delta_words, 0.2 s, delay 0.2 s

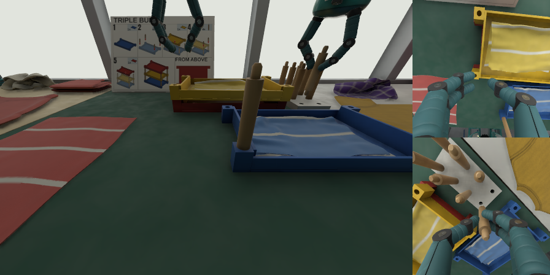R 272 24 382, -1 100 0, 71 1 -70, 5, tips 0 -11 144, 12 9 145, -12 14 146. L -63 -14 396, 0 100 0, 100 0 0, 22, tips 0 20 145, 12 -19 146, -12 -19 146. Base. Head 0 32. Camera 144, 0 53 85, 100 0 0

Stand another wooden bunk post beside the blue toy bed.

R left 30 up 31 near 53 tipaway 0 close 5t500508496i500497499m500488495 L right 0 close 1t500500501i500499500m500499500
